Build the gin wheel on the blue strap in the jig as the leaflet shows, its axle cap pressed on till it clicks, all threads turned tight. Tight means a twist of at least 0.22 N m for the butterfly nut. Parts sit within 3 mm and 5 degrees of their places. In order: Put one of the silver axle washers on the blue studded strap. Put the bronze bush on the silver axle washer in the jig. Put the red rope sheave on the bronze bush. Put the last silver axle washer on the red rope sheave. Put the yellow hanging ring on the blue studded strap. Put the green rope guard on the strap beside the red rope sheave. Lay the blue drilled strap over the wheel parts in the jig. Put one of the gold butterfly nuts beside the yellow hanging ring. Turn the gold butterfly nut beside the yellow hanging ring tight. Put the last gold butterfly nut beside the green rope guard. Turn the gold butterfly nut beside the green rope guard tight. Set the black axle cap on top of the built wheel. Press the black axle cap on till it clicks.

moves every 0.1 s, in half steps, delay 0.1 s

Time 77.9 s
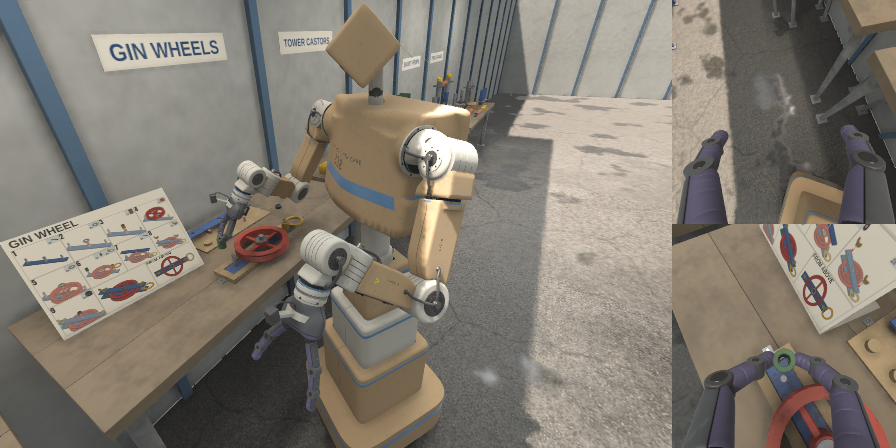C531 R399639463449583477458500591019t500482645i500517646e453625530 L469630337464584459425500566126t500575646i500426647e540624378

R500520504
R500512502
hold
hold
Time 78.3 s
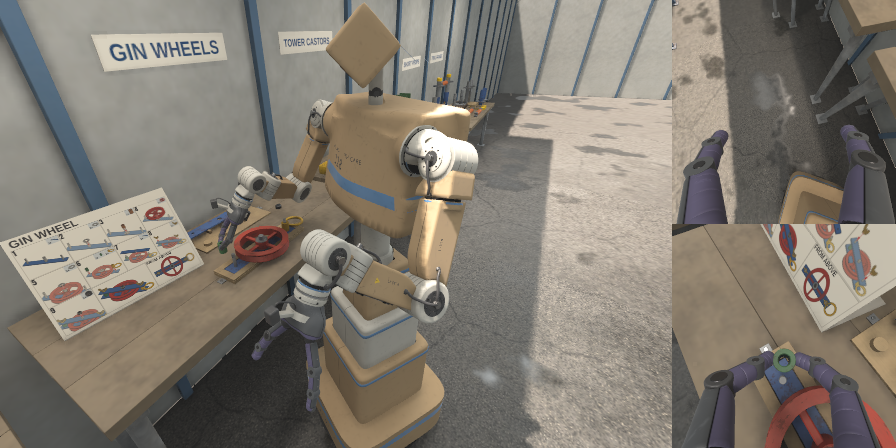C531 R399643463449583477458500591019t500482645i500517646e455626531 L470630337464584459425500566126t500575646i500426647e540624378

hold
R516500508
R528504514
R530506516
R524504512
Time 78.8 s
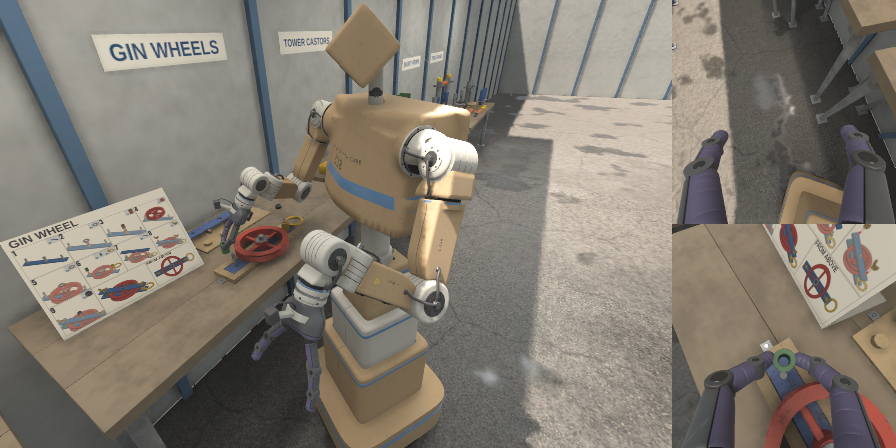C531 R402644464449583477458500591019t500482645i500517646e455626534 L469631337464584459425500566126t500575646i500426647e540624378

R518504508
R510504506
R504508502
R502508502
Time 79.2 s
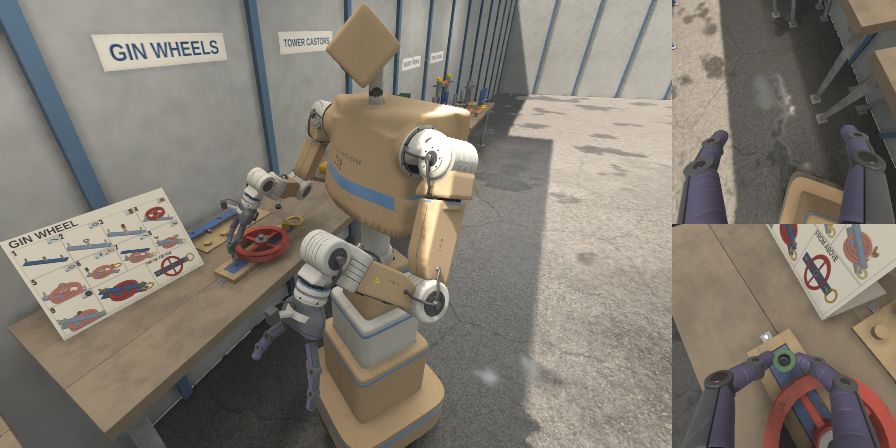C531 R405645466449583477458500591019t500482645i500517646e456626537 L470630337464584459425500566126t500575646i500426647e540624378

R502508502
R502508502
hold
R502500502
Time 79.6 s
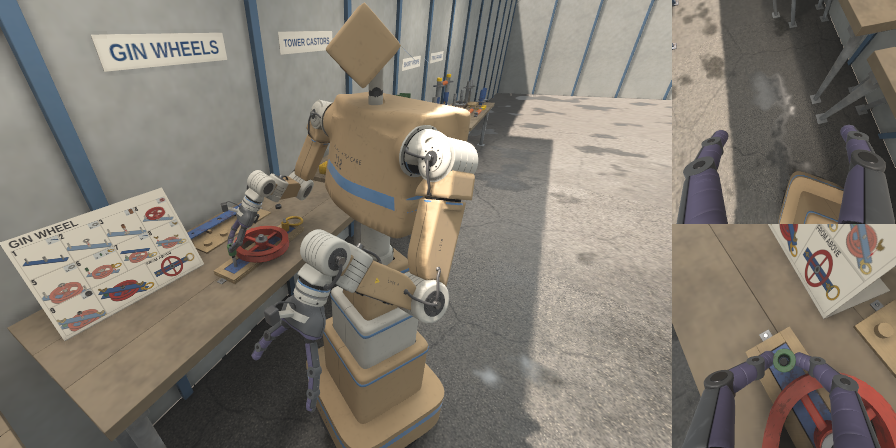C531 R405648466449583477458500591019t500482645i500517646e456626538 L469630337464584459425500566126t500575646i500426647e540624378

hold
hold
R502512502
R502528502
R502538502
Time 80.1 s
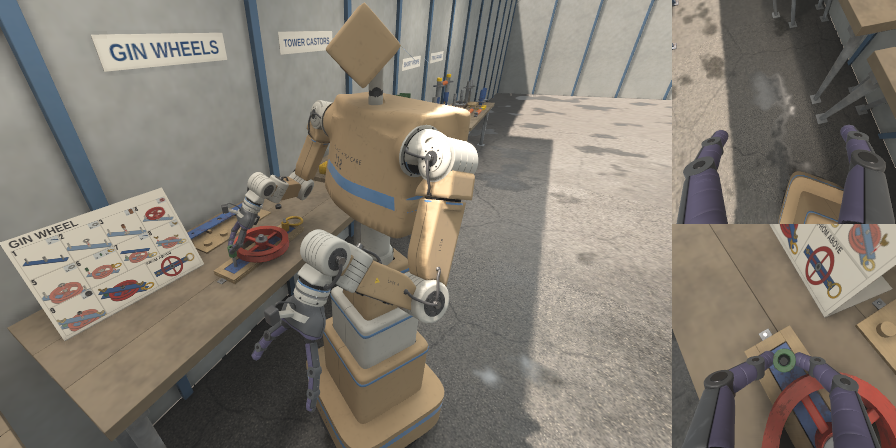C531 R405650466449583477458500591019t500482645i500517646e457626538 L470630337464584459425500566126t500575646i500426647e540624378

R502536500
R502536500
R502534502t500512496i500483494
R502520502t500504499i500494499
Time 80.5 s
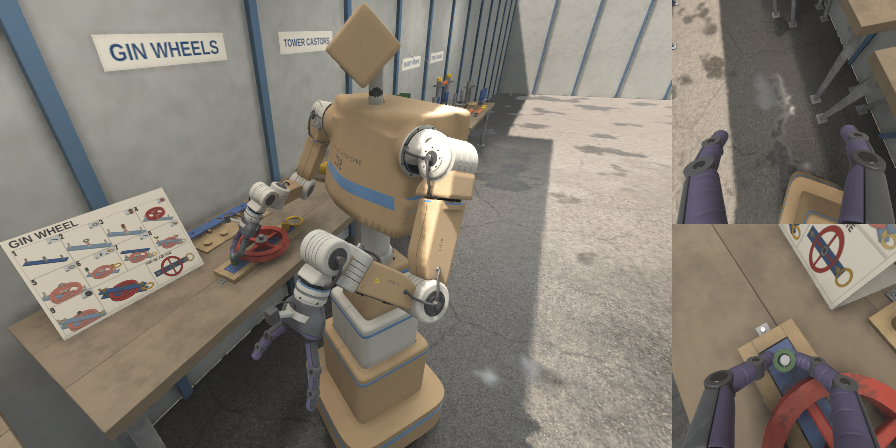C531 R405658466449583477458500591019t500482645i500517646e458627540 L470630337464584459425500566126t500575646i500426647e540624378

Rt500499500i500501500
Rt500497500i500503500
Rt500496499i500503499
hold
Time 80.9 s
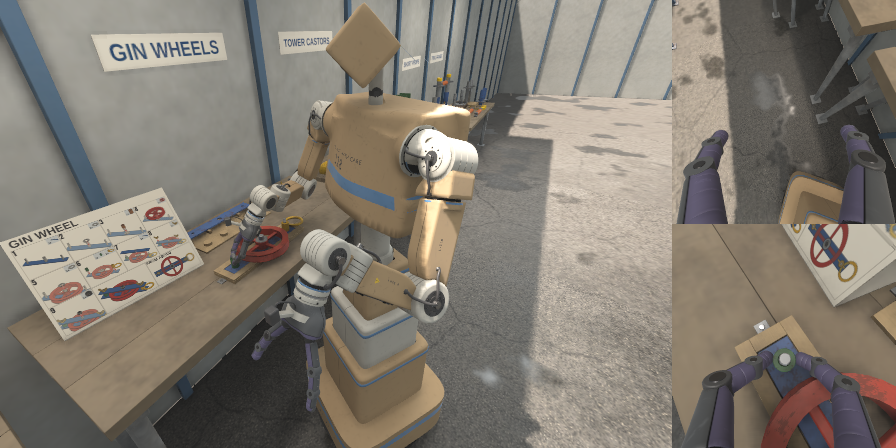C531 R405660466449583477458500591025t500479646i500520646e459627541 L470630337464584459425500566126t500575646i500426647e540624378

Ri500502500
R502498502t500499501i500502501
Rt500499501i500502501
hold
Ri500501500
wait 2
R502472502
R502446504
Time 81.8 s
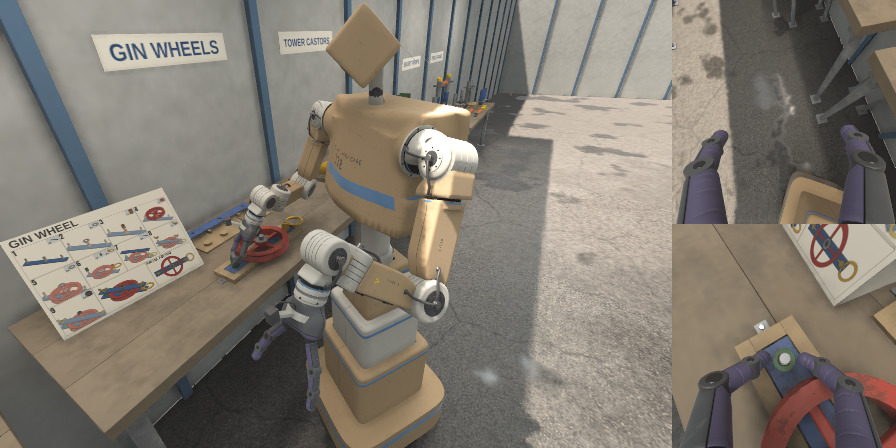C531 R405660466449583477458500591031t500476646i500524647e459627541 L470630337464584459425500566126t500575646i500426647e540624378

R496430514
R486432528
R474454552502498498500
R462476576502496498500t500494500i500506500
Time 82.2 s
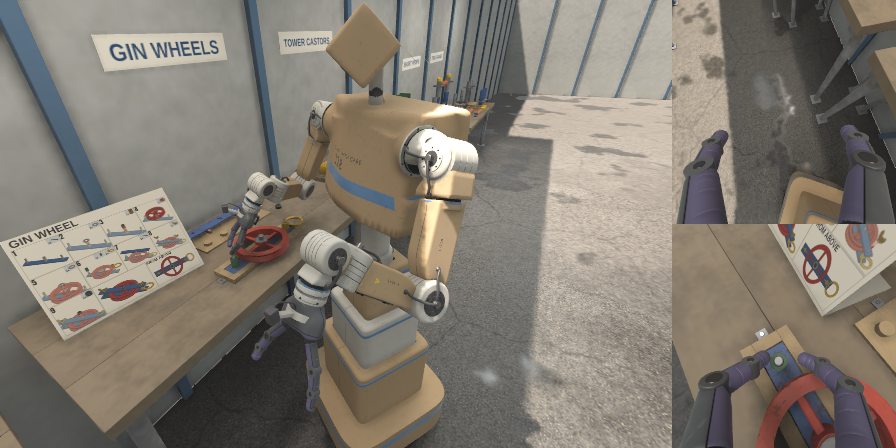C531 R404648469449583476458500591031t500476646i500524647e459627539 L469630337464584459425500566126t500575646i500426647e540624378

R452492598502496498500t500483500i500516500
R444496614502496500500t500485500
R442498622504496500500
R440500624504494500500
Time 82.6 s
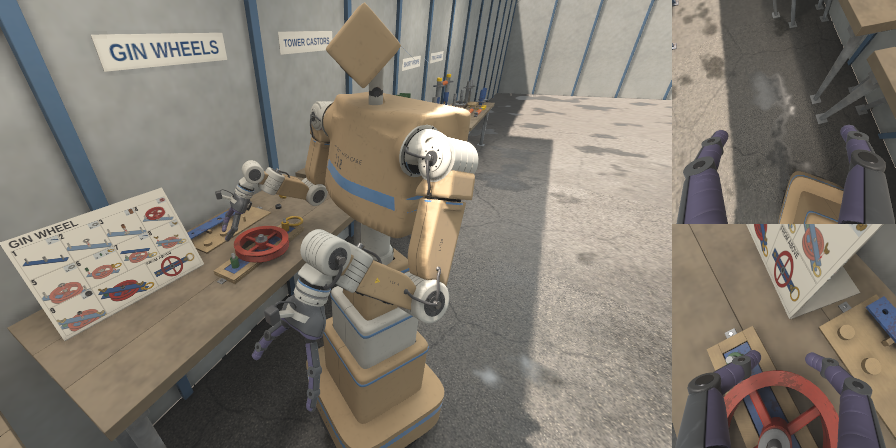C531 R394645487452584475455501589056t500462646i500535647e471631532 L470630337464584459425500566126t500575646i500426647e540624378

R440500622504488498500i500502500
R438500626504478498500
R440498624504468498500
R440498622504460498500
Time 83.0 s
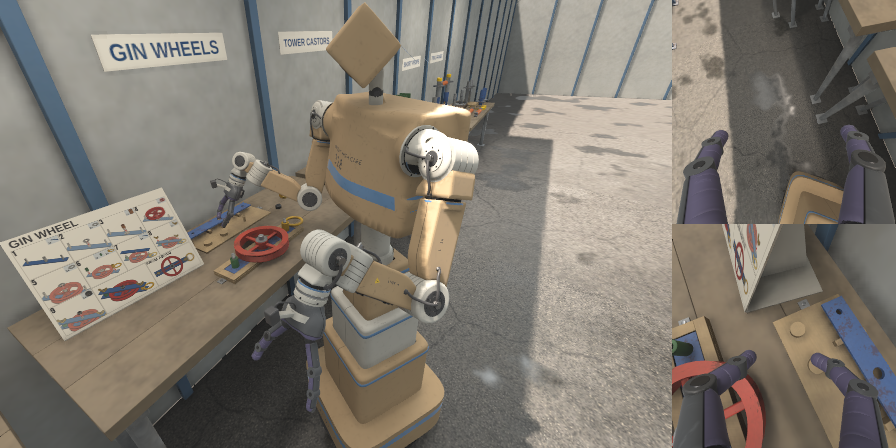C531 R382646512456585471446500584063t500460646i500539647e466628517 L470631337464584459425500566126t500575646i500426647e540624378

R440496622504458498500
R442496620504458498500
R450502604504462498500
R460510584504466500500
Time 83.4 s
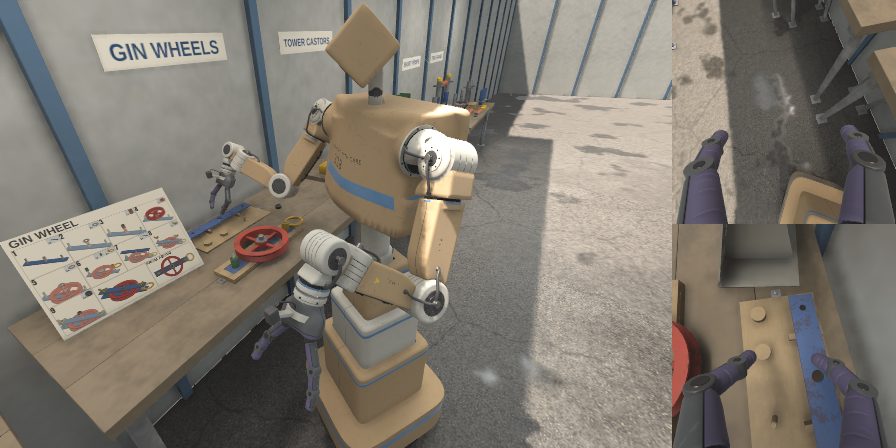C531 R370646535467586461424501565063t500460646i500540647e443617523 L469630337464584459425500566126t500575646i500426647e540624378

R476528554502480500500
R488538526
R498528508502500502500
hold
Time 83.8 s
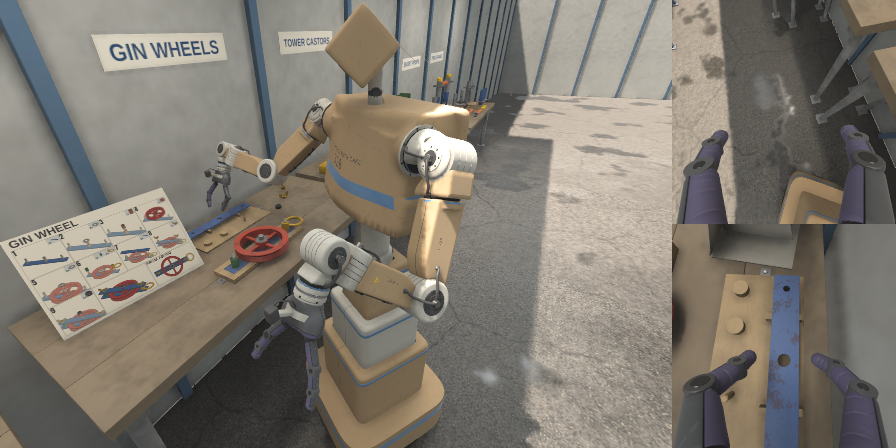C531 R364652548475586456415501552063t500460646i500540647e433610534 L469630337464584459425500566126t500575646i500426647e540624378

hold
hold
hold
hold
hold
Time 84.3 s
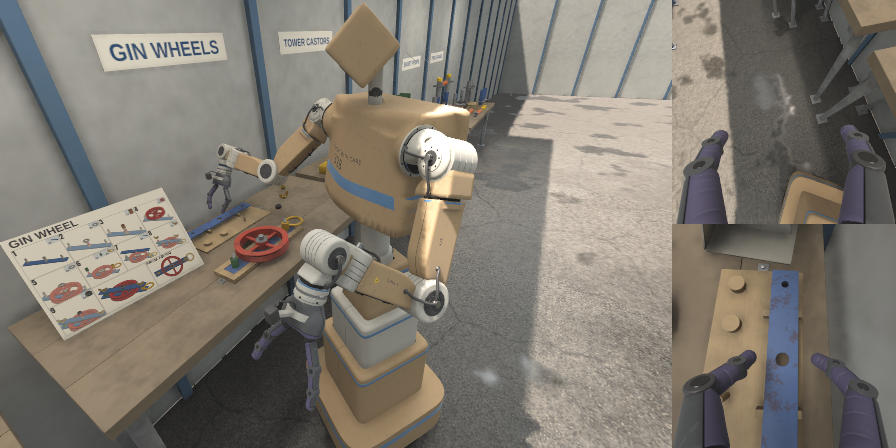C531 R364653548474586457415500552063t500460646i500540647e434610534 L469630337464584459425500566126t500575646i500426647e540624378

R502496498
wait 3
R504512498
R506528498
R506540498
R504542500
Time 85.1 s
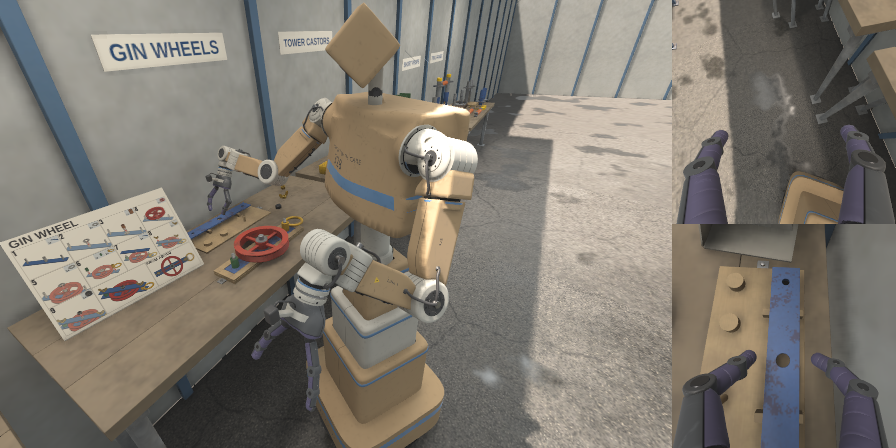C531 R364656548474586457415500552063t500460646i500540647e434611533 L469630337464584459425500566126t500575646i500426647e540624378

R504538500
R504532502
R502518500
R502504500
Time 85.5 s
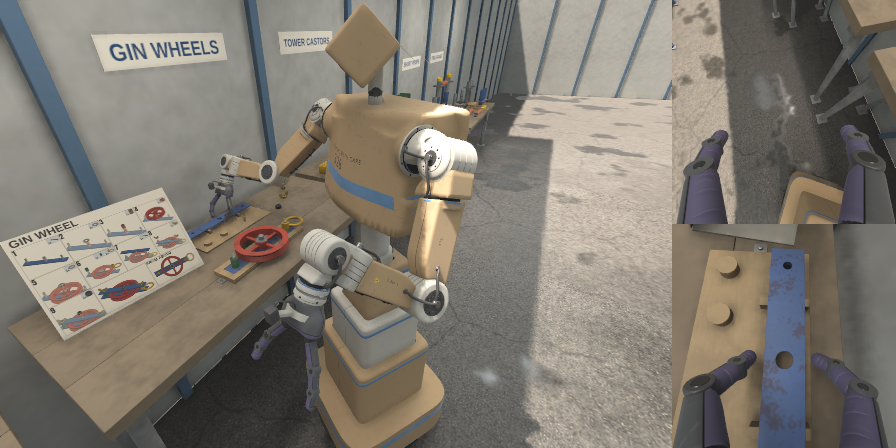C531 R364665548474586457415500552063t500460646i500540647e435611534 L469630337464584459425500566126t500575646i500426647e540624378

hold
Rt500505500i500495500
hold
Rt500505500i500495500
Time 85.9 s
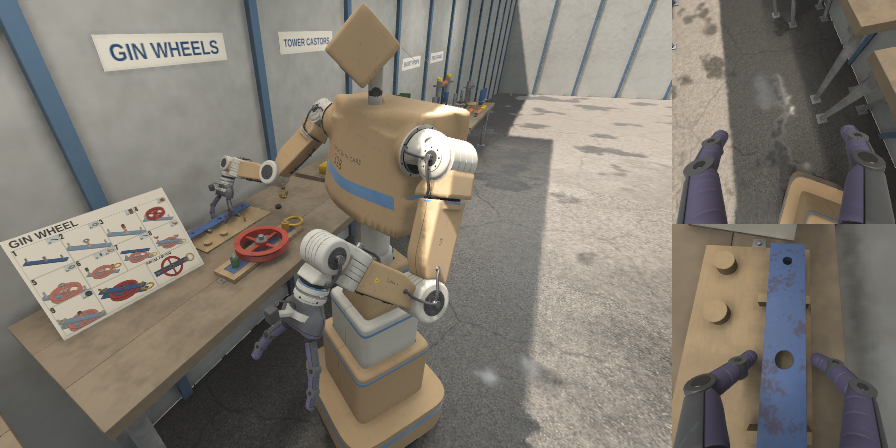C531 R364666548474586457415500552059t500462646i500538647e435611534 L469630337464584459425500566126t500575646i500426647e540624378

Rt500505500i500495500
Rt500505500i500495500
Rt500505500i500495500
Rt500502500i500499500
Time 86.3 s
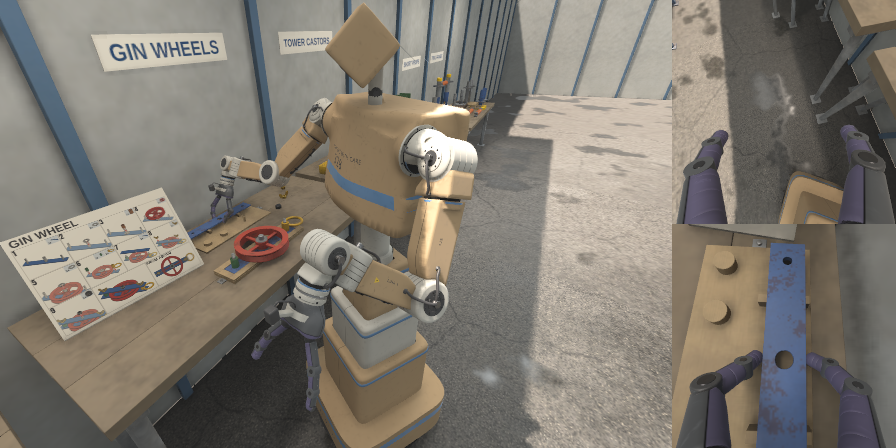C531 R364666548474586457415500552048t500468646i500532647e435612534 L469630337464584459425500566126t500575646i500426647e540624378

Rt500511497i500483496
Rt500522493i500467488
Rt500531488i500456480
hold
Rt500531488i500456480
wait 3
R502472500
R502448500
R502416500
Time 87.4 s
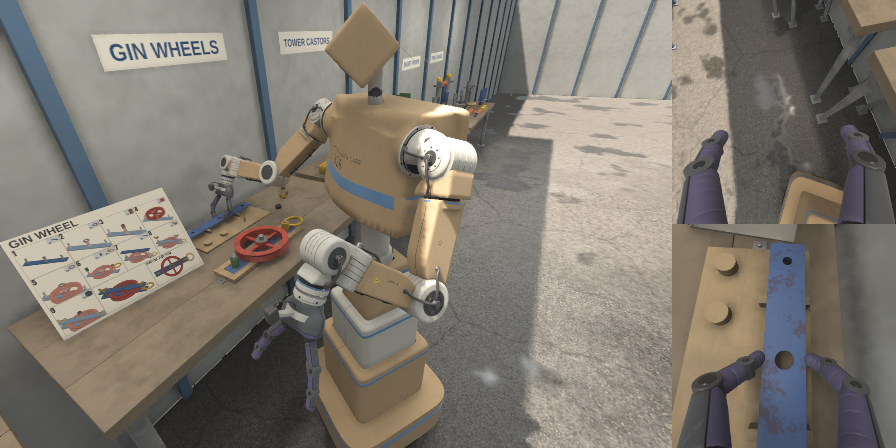C531 R364664548474587457415500552043t500470646i500530646e435612534 L469630337464584459425501566126t500575646i500426647e540624378

R506396500
R506402502
R504424502
R502456500
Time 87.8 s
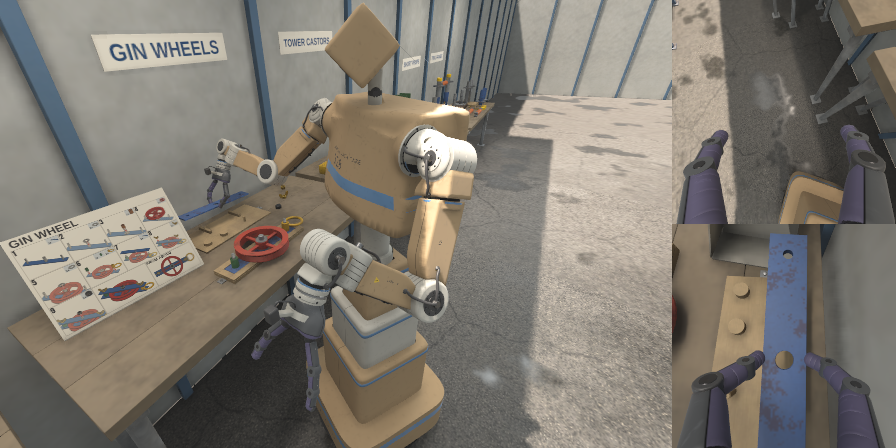C531 R365646548474587458415500552043t500471646i500530646e434610533 L469630337464584459425500566126t500575646i500426647e540624378

hold
hold
hold
B498500501
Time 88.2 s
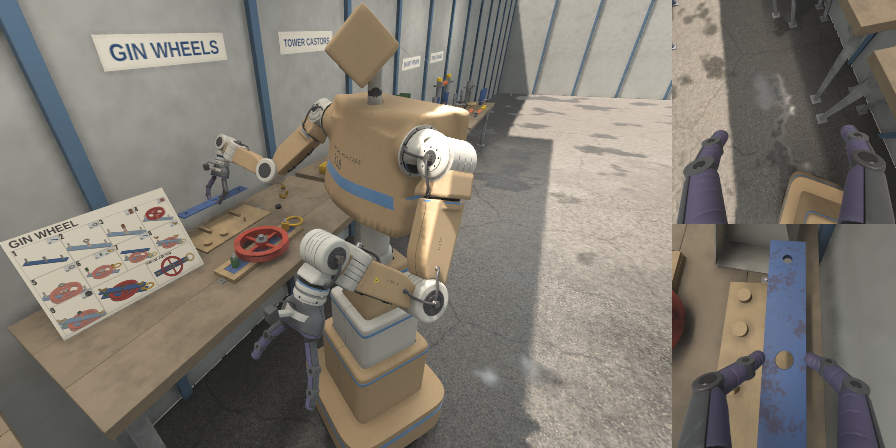C531 R364643548474587457415500552043t500471646i500530646e433609534 L469630337464584459425501566126t500575646i500426647e540624378

B491499504
B480499508
B469498512
B459497516
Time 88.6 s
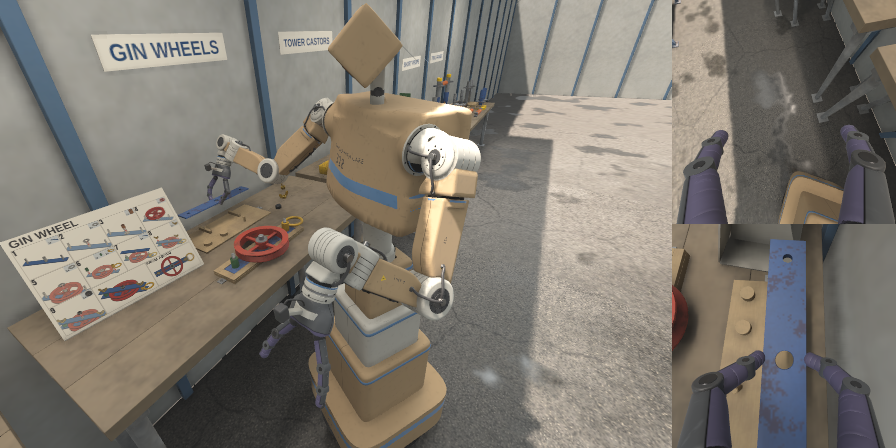C531 R367644548475587457414500551043t500471646i500530646e435609535 L475631339465584458424501565126t500575646i500426647e544624380

B450496520
R502494500 B442496523
B437496524
R502494498 B432495526
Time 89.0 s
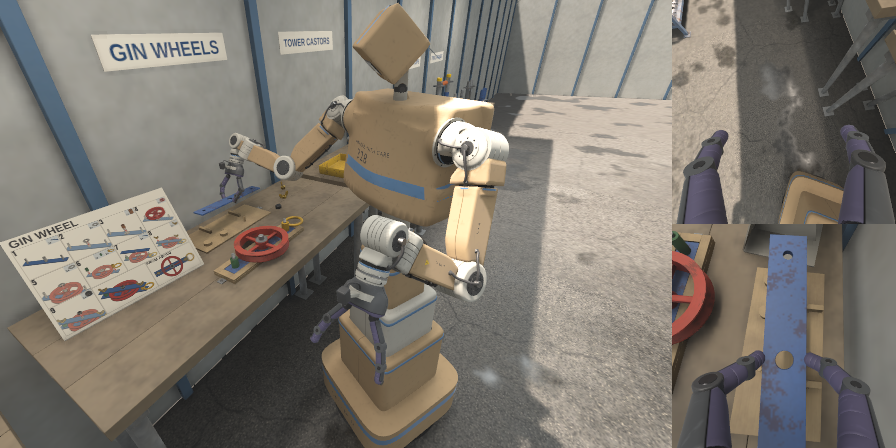C531 R381643551477586455411500546043t500471646i500530646e448609541 L502630348467584456420500560126t500575646i500426647e566624392

B428494528
B428494529
B429494528
B432495527
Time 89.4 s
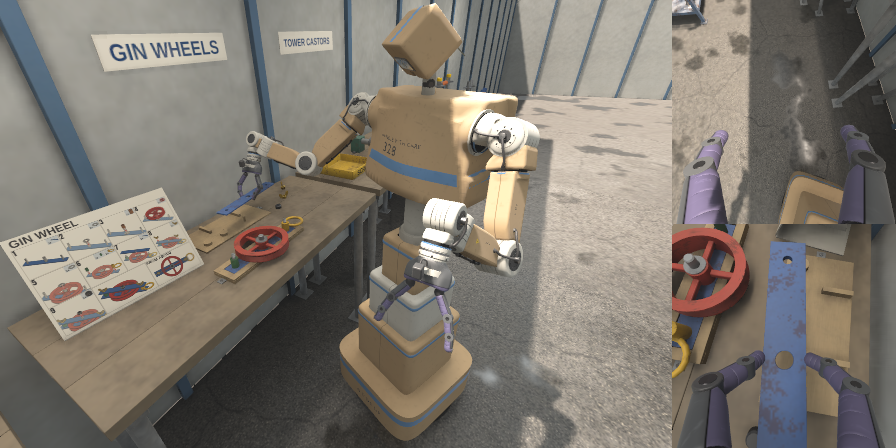C531 R400644555481586454408500539043t500471646i500530646e467609551 L536630363471584454416500554126t500575646i500426647e596624412

B436495525
B441496523
B449496520
B457497517
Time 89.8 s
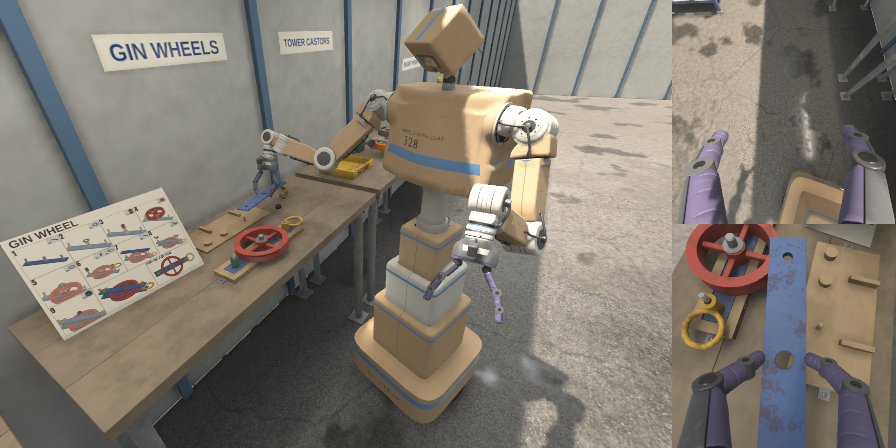C531 R416644561484586452405500532043t500471646i500530646e484609561 L565630378474584452412500548126t500575646i500426647e622624432

B467498513
B478499509
B489499505
hold
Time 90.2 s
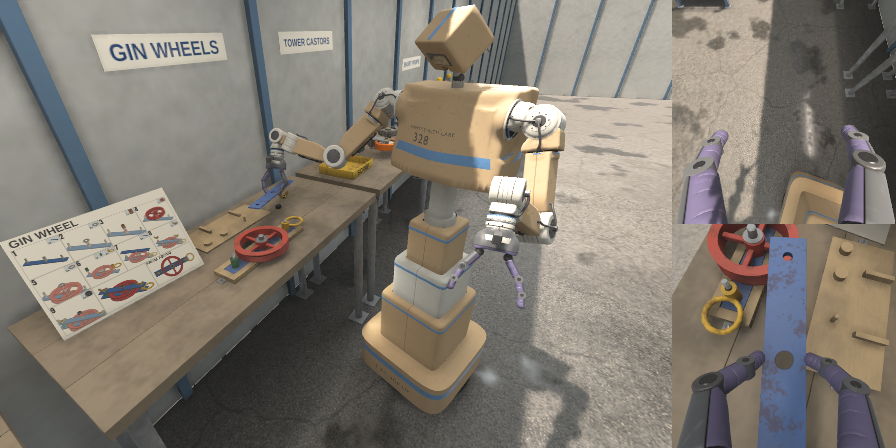C531 R423644563486586452404500529043t500471646i500530646e493609567 L579630387476584451411500545126t500575646i500426647e635624443

hold
hold
hold
R505490481500504500500
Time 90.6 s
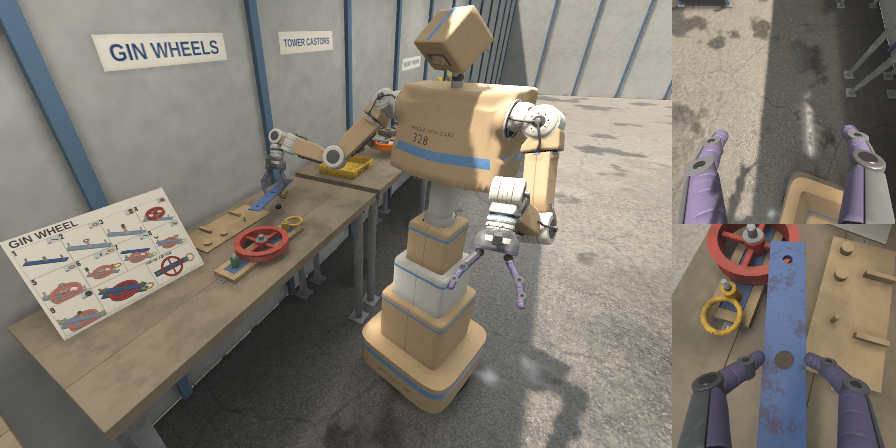C531 R423644563486587452404500529043t500471646i500530646e493609567 L578630386476584451411501545126t500575646i500426647e636624444

R500494454500510500500 L504498501
R494496422500516500500
R492496407500522500500
R493496397499524502500
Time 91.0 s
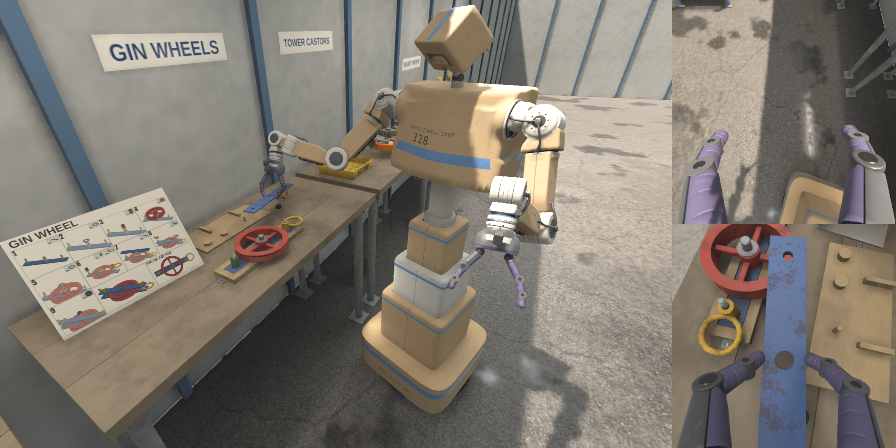C531 R422644552482587453407500536043t500471646i500530646e495610563 L578630386476584451411500545126t500575646i500426647e636624444

R493496397499522502500
R493494397499518502500
R490494398500512500500
R490494400498508499500
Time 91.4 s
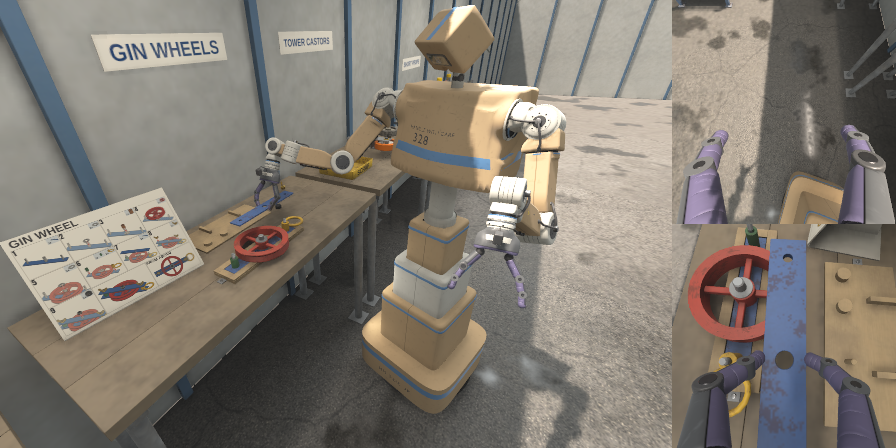C531 R419645531476587457413500549043t500471646i500530646e499610554 L578630386476584451411500545126t500575646i500426647e636624444

R490494400498506501500
R491494409
R492494421499502502500
R495502443499502502500
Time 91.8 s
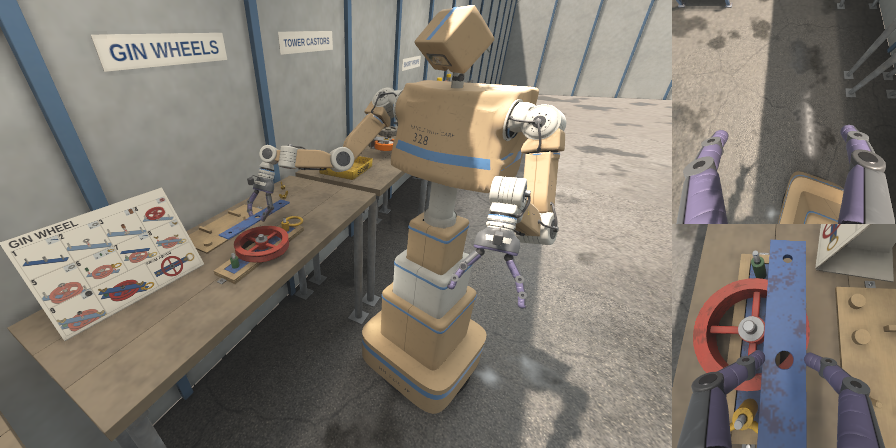C531 R416646511474587457415500552043t500471646i500530646e498604547 L578630386476584451411500545126t500575646i500426647e636624444

R499510467499502502500
R501508488
hold
R504492501
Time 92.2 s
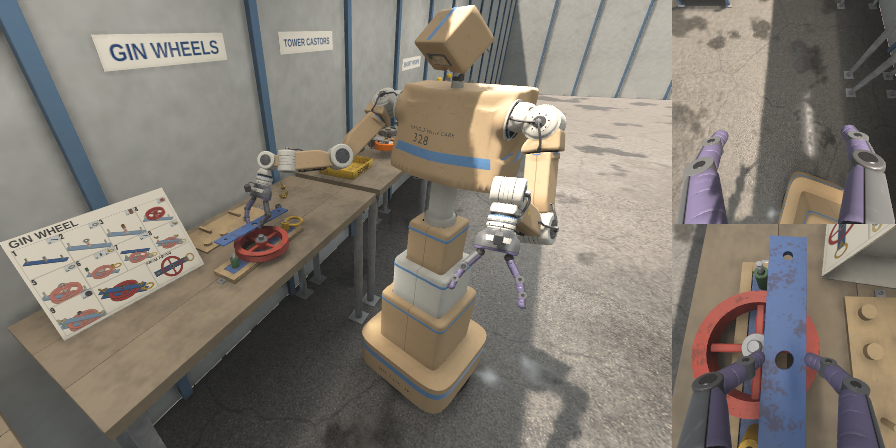C531 R415649505473587458416500554043t500471646i500530646e497600544 L579630386476584451411500545126t500575646i500426647e636624444

R504492501
R504492499
R511494489502500499500
R521494477505498497500
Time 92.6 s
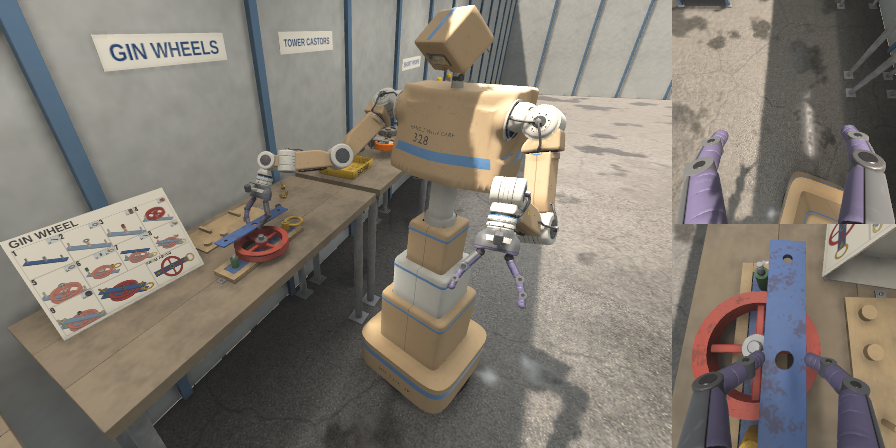C531 R416649504473587458416500554043t500471646i500530646e497600544 L579630386476584451411500545126t500575646i500426647e636624444

R527496468507498498500
R529498468507498498500
R526502472505498497500
R520502480503498497500
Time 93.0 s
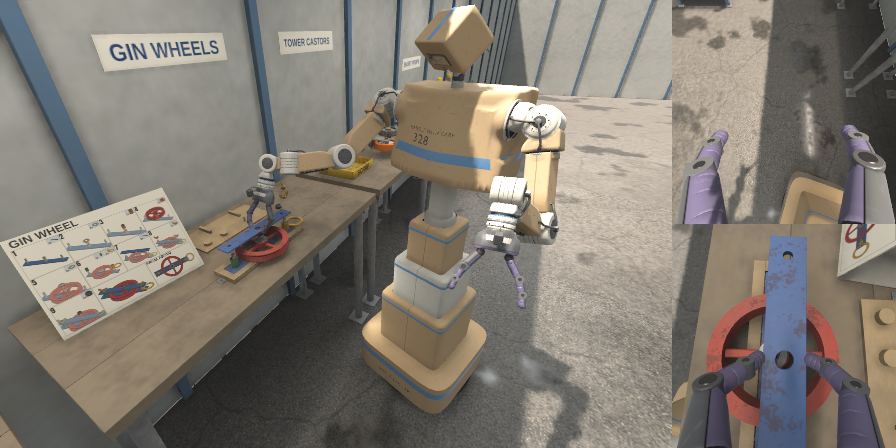C531 R420650498476589462415499552043t500471646i500530646e499599541 L579631386476584451411500545126t500575646i500426647e636624444

R513500489
R510500494
R507502498
R504502501
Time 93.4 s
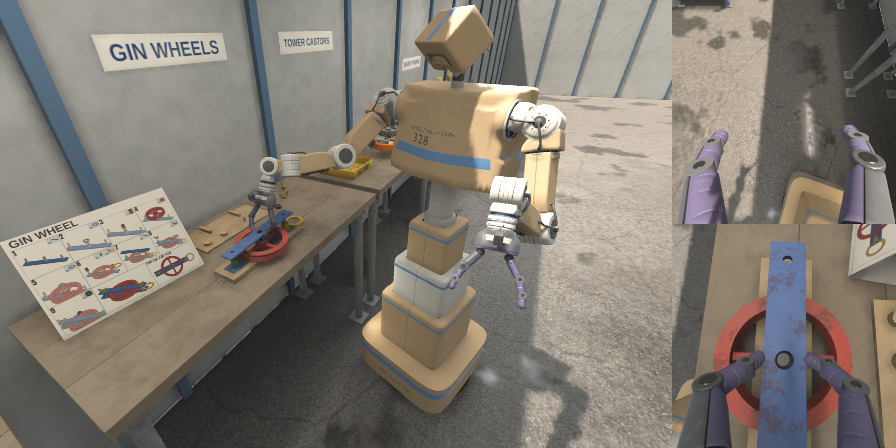C531 R422652495477590462414500552043t500471646i500530646e499599540 L579630386476584451411500545126t500575646i500426647e636624444

R503500503
R503500503
R503502503
R503502503
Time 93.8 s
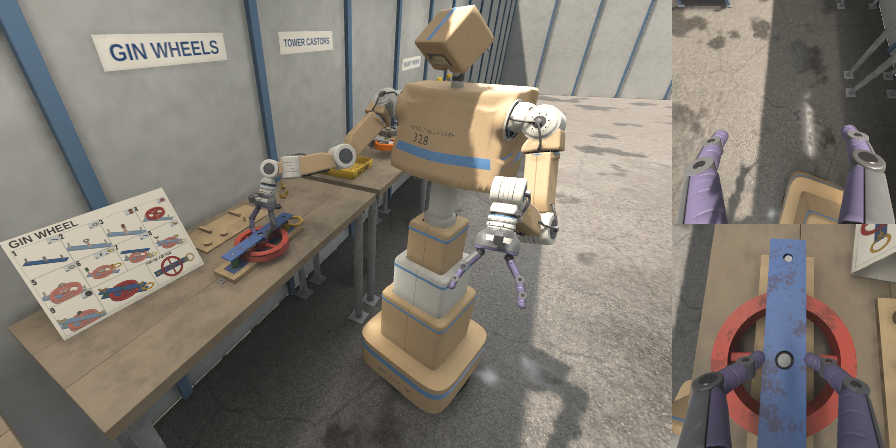C531 R422654495477590462414500552043t500471646i500530646e499599540 L579630386476584451411500545126t500575646i500426647e636624444

R503504503502500501500
R504504501
R504500501
R503494503
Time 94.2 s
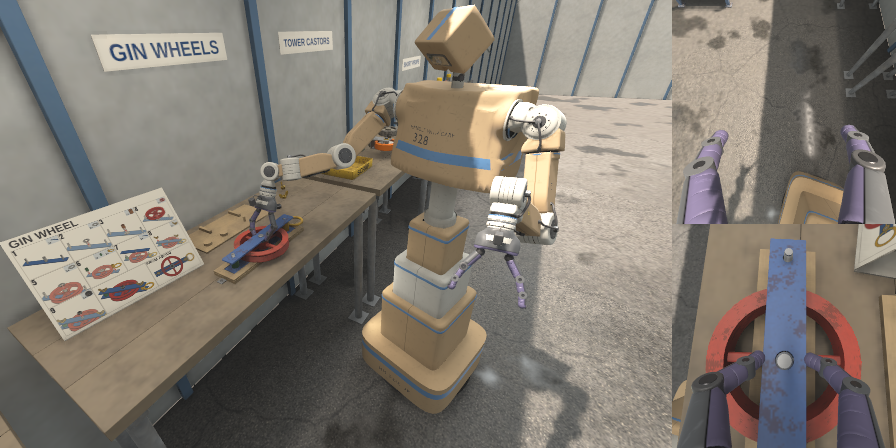C531 R422656495477590463414500552043t500471646i500530646e499599540 L579630386476584451411500545126t500575646i500426647e636624444

hold
hold
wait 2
R505490503
hold
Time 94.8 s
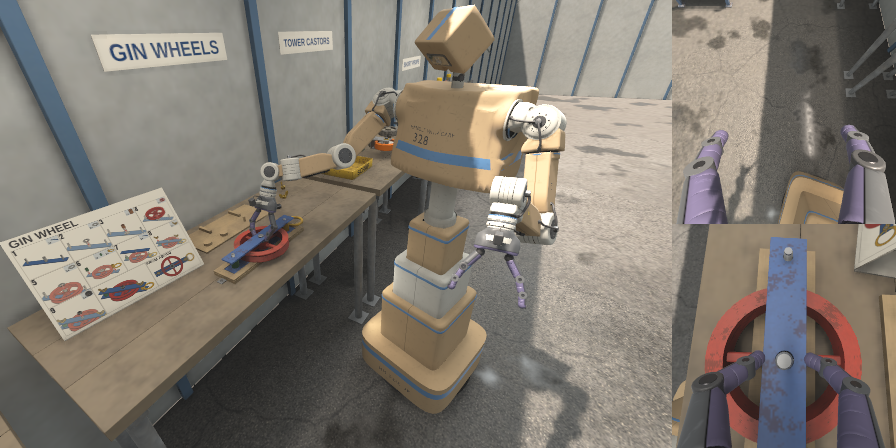C531 R422656495477590463414500552043t500471646i500530646e499599540 L579630386476584451411500545126t500575646i500426647e636624444

hold
hold
R503496503
R503500503
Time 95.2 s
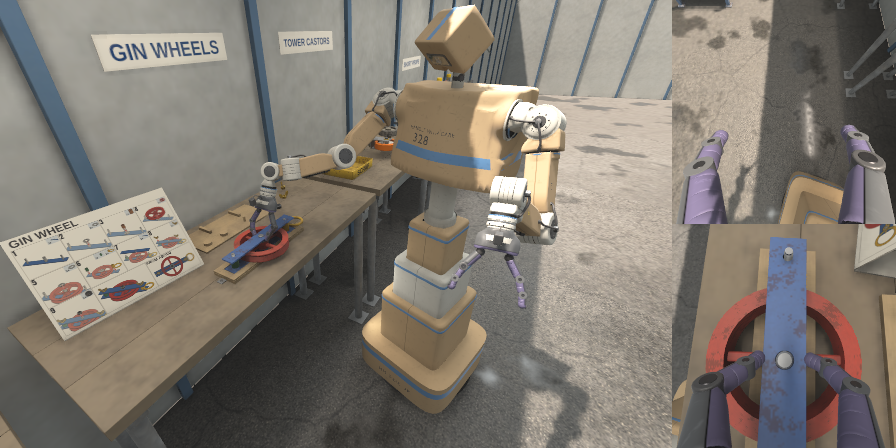C531 R422656495477590463414500552043t500471646i500530646e499599540 L579630386476584451411500545126t500575646i500426647e636624444

R503502503
R503502503t500523492i500465486
Rt500508498i500487497
Rt500499500i500501500
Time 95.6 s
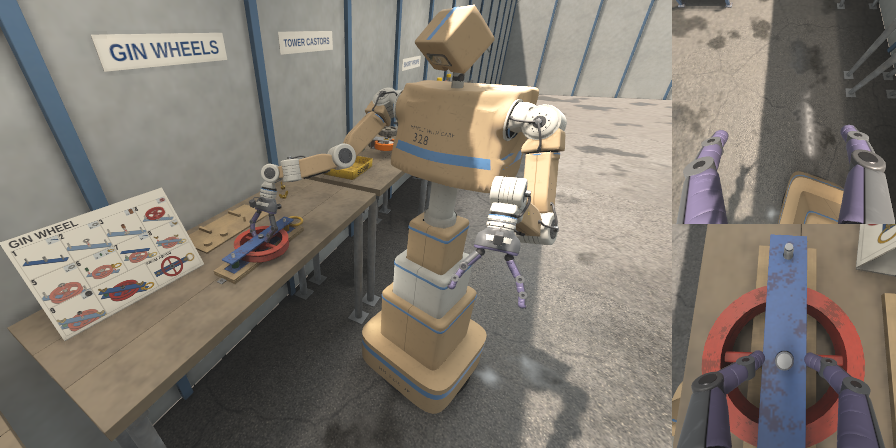C531 R422658495477590463414500552044t500470646i500530646e499599540 L579630386476584451411500545126t500575646i500426647e636624444

Rt500497500i500503500
Rt500496500i500504500
Rt500492500i500507500
Rt500494500
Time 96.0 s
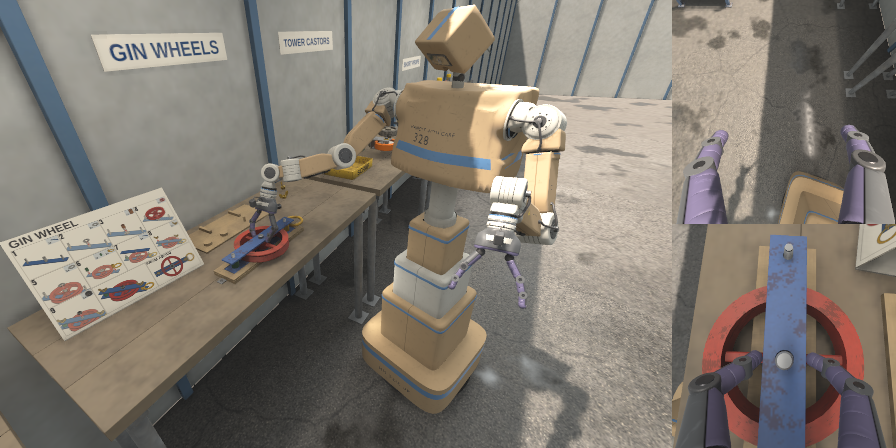C531 R422657495477590463414500552052t500466646i500534647e499599540 L579631386476584451411500545126t500575646i500426647e636624444

Ri500503500
hold
hold
R503474503
R502450507
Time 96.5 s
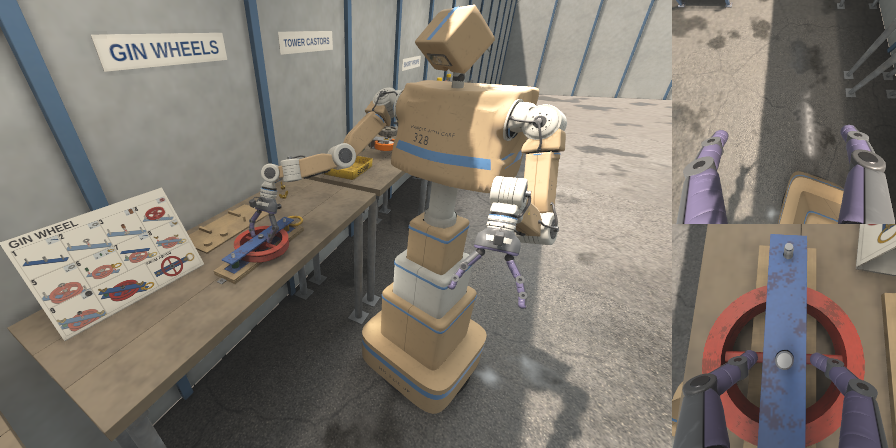C531 R422657495477590463414500552061t500461646i500538647e499599541 L579631386476584451411500545126t500575646i500426647e636624444

R504440524499504502500
R505444545498508501500
R508464572497516503500
R506484595497520503500t500506500i500494500
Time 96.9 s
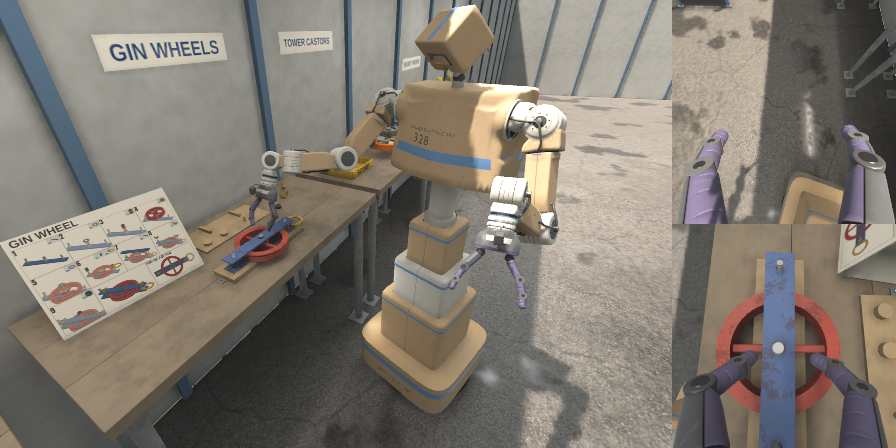C531 R423646501475589463416499555061t500461646i500538647e500602541 L579631386476584451411500545126t500575646i500426647e636624444

R506496616497524505500t500503500i500496500
R506498626495526505500t500513498i500481496
R507500630494528507500t500505500i500495500
R506500632496530507500t500504501i500496501
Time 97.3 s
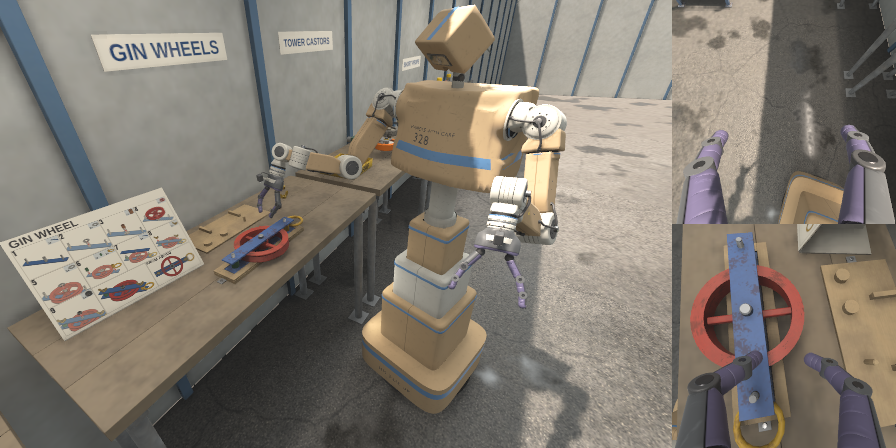C531 R423645524465587465427499569041t500470645i500527645e505613551 L579630386476584451411500545126t500575646i500426647e636624444

R507500630497530505500t500503500i500495500
R506500632497528505500t500515496i500477493
R504500632497522505500t500504500i500494499
R504500632497516505500t500496502i500507502
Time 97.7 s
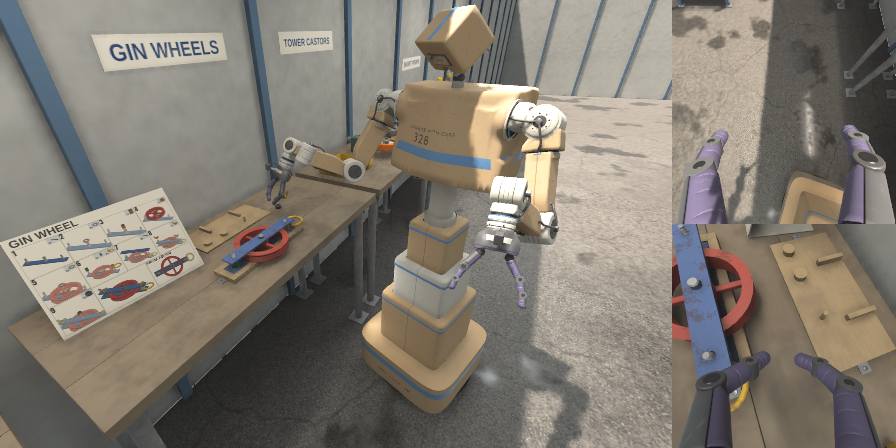C531 R424645550454584469442498581019t500479644i500515643e510621560 L579630386476584451411500545126t500575646i500426647e636624444

R504498632496514507500
R505498628496512507500t500496501
R507498630497512505500
R507500628497510505500
